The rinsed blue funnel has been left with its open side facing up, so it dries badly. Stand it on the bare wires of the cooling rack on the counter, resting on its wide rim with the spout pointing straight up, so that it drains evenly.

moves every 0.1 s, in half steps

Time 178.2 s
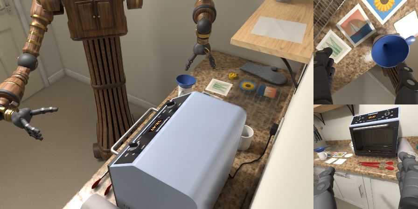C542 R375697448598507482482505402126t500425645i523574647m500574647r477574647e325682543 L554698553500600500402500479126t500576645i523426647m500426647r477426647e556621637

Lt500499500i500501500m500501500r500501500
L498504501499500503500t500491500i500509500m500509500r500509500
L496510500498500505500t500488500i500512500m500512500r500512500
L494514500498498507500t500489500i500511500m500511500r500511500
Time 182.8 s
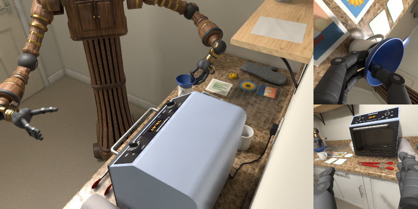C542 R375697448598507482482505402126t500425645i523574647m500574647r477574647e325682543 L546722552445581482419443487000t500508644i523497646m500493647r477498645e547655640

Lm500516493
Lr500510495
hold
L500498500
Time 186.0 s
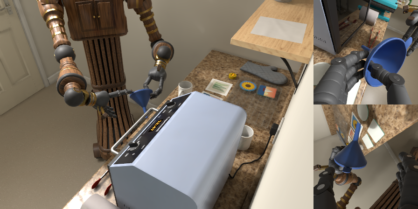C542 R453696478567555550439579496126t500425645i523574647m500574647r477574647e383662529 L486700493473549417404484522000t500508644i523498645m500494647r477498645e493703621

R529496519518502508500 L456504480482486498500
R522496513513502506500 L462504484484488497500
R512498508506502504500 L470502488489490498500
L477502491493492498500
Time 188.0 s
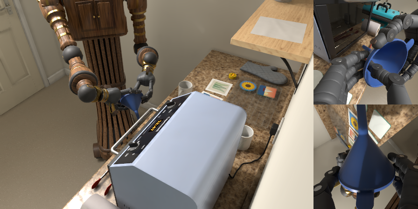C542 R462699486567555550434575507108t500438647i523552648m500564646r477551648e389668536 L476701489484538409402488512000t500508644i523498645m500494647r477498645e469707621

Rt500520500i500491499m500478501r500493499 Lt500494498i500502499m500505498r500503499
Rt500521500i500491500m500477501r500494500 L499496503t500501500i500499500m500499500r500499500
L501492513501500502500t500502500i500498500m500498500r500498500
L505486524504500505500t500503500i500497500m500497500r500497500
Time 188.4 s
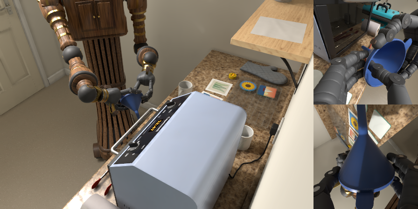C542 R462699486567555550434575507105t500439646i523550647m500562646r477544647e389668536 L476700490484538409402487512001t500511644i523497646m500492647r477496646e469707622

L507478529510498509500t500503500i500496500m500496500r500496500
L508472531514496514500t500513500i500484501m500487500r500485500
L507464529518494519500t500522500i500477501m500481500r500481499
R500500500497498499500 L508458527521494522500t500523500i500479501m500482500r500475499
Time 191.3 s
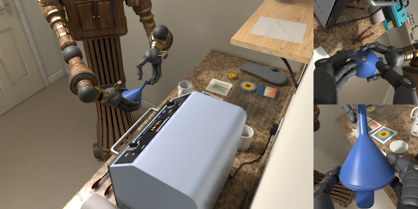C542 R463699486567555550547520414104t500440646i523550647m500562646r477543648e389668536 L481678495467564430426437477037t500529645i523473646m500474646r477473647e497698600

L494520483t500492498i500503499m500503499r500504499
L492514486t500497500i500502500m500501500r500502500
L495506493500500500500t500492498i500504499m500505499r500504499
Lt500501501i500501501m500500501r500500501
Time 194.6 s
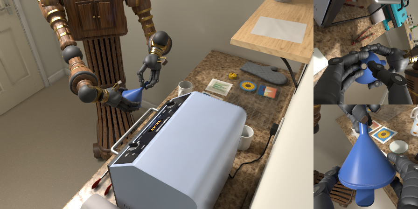C542 R462699486567555550547520414110t500438645i523552647m500565645r477544648e389668536 L480682492466563430427436478010t500512644i523496643m500484647r477489646e493699599

Rt500497500i500504500m500503500r500505500
Rt500490499i500514500m500508501r500520500
Rt500486499i500521499m500506502r500524500 Lt500492497i500498501m500509497r500507498
R500498500t500490499i500516499m500505501 Lt500493497m500510496r500505498
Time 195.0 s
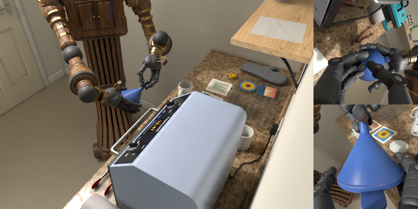C542 R462699486567555550547520414126t500426645i523570647m500574646r477566648e389668536 L480682491466563430427436478010t500511644i523495644m500484647r477491646e493699599

Rt500495500i500509499m500501501r500512498
Rt500499500i500502500
Rm500499500r500503499
Rt500501500
hold
R498498501
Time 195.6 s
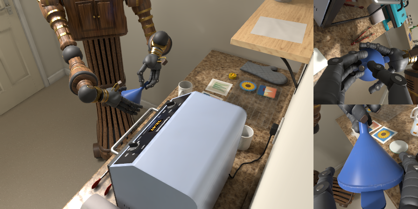C542 R463699486567555550547520414126t500425645i523574647m500574646r477574647e389668536 L480682492466563430427436478010t500512644i523494644m500484647r477491646e493699599

R496496500
R492494495 L503500501
R480484486 L514502503501498497500
R470474477 L531504508502494495500
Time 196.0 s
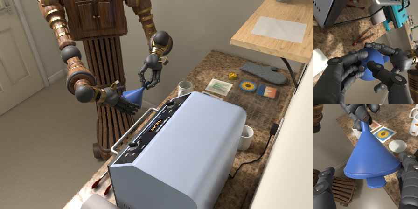C542 R459697484567555550547520414126t500425645i523574647m500574646r477574647e388667535 L482683492467564430426437477010t500512644i523494644m500484647r477491646e495699599

R465470475 L548508509504494494500
R466472477 L564510510506492493500
R469472480 L580512513509490490500m500511496r500505498
R473474480 L591514515510490488500
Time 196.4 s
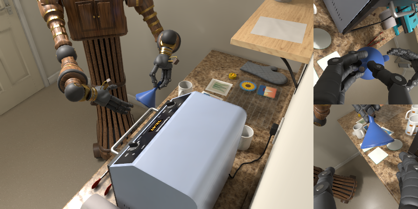C542 R452691479567555550547520414126t500425645i523574647m500574646r477574647e384664530 L498685494476570432424443468010t500512644i523494644m500484647r477491646e508695604

R477480485 L597514514510490486500
R481484490 L602514515510490486500
R490490495 L601514517512490487500
R497496499 L601514519512488487500
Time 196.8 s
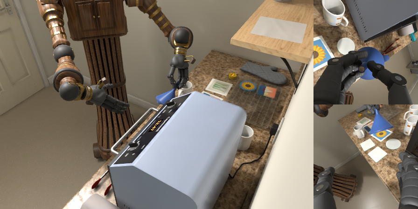C542 R449688477567555550547520414126t500425645i523574647m500574646r477574647e381662528 L520689498489577437422454458010t500512644i523494644m500484647r477491646e524685610

L601512519512488487500
L602512521512488487500
L600512522512490487500
L600514522512490487500
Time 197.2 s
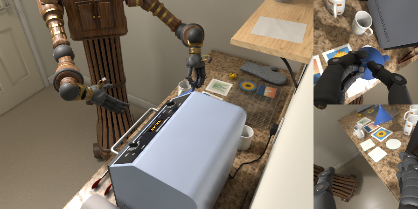C542 R449688477567555550547520414126t500425645i523574647m500574646r477574647e381662528 L543692503501583444422466448010t500512644i523494644m500484647r477491646e534676614

L600514522511488485500
L601514524511488485500
L599514524510488488500t500492497i500501500m500512495
L599514524510488488500
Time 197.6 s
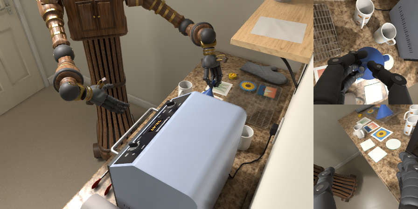C542 R449688477567555550547520414126t500425645i523574647m500574646r477574647e381662528 L566696508514587452424478439010t500512644i523495644m500484647r477491646e539670616

L601516524508488486500r500506498
L598518523506488487500t500491497
L599518524505486485500t500489495i500501499m500513495r500507497
L599520524505486485500t500487495i500502499m500514495
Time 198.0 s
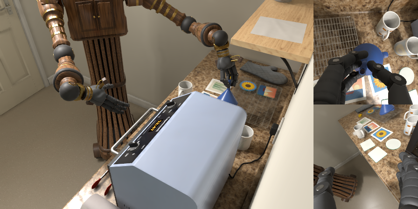C542 R449688477567555550547520414126t500425645i523574647m500574646r477574647e381662528 L589700513527587458429489431009t500512644i523496644m500484647r477495645e542666616

L598522527505486485500m500515494r500503498
L596524528503486486500i500502500m500516494r500502499
L590526528501488485500m500517493r500500501
L583530528501488485500
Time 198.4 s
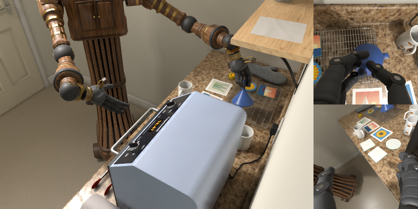C542 R449688477567555550547520414126t500425645i523574647m500574646r477574647e381662528 L610706520539584463435497424008t500510644i523498644m500484647r477497644e542665614

L572532526501490487500
L555532520502492489500t500491496m500514495r500499501
L533532513501496491500t500493497i500499500m500513495r500498501
L515528507500498494500t500494498i500498501m500512496r500497501
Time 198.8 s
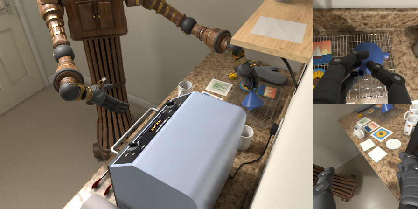C542 R449688477567555550547520414126t500425645i523574647m500574646r477574647e381662528 L621713524547582466438503421008t500510644i523497644m500484647r477496645e542666612

L506516504t500495498
L501504502t500496498i500498501r500497501
Lt500496499i500498501m500511497
hold
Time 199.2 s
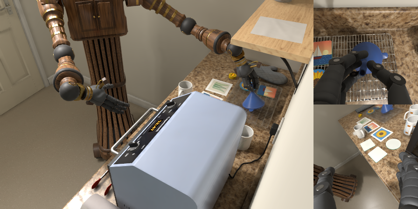C542 R449688477567555550547520414126t500425645i523574647m500574646r477574647e381662528 L621714524548581466439503421009t500511645i523495645m500484647r477495645e541666612

Lm500512495r500498501
L494500502504500505500t500496498m500509496r500497501
L491500504509500507500i500498500m500508497
L489498504512500510500t500497498m500507498r500497501
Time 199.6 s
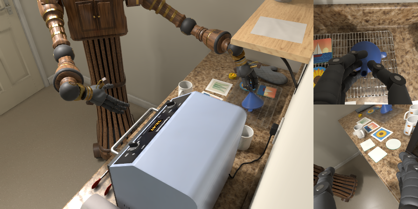C542 R449688477567555550547520414126t500425645i523574647m500574646r477574647e381662528 L620714524544584470438504421009t500512645i523494645m500485647r477493646e541666610

L489500506516498515500t500496498m500508497r500498501
L491502505517498517500t500493497i500501500m500510497r500501500
L491504504519500516500t500491496i500502499m500511496r500503499
L492504501518500514500t500494498i500501500m500509497r500501500
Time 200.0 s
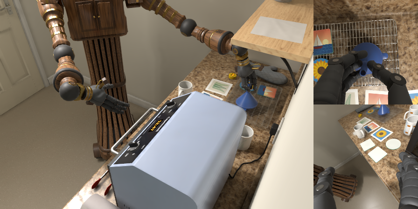C542 R449688477567555550547520414126t500425645i523574647m500574646r477574647e381662528 L618715525534592482438507422008t500512644i523494645m500486647r477493646e540664601

L494504502516500513500t500495498
L491508504511500511500t500494498
L491508505507500506500t500493498m500510497r500501500
L493506505
